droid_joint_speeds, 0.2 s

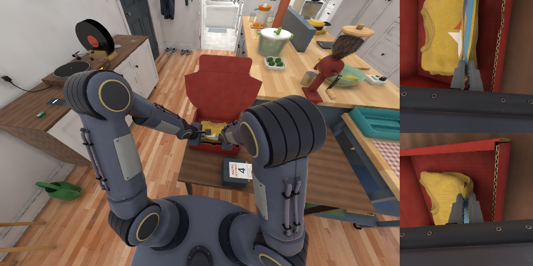R joints -58 46 -43 117 -6 8 121, 480 -67 74, 48 0 -88, -88 0 -48, 7. L joints -19 34 -7 120 -42 -1 -45, 481 59 76, 46 -35 -82, -87 0 -49, 5. Torso joints 422. Base. Camera 46 12 688, 60 9 -80, 15 -99 0

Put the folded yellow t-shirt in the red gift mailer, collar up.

[0.22, -0.02, 0.21, -0.14, 0.03, 0.29, -0.07, 0.95, 0.50, 0.07, 0.57, -0.13, -0.01, 0.38, -0.05, 1.00, 0.000, 0.000, 0.000, 0.00]
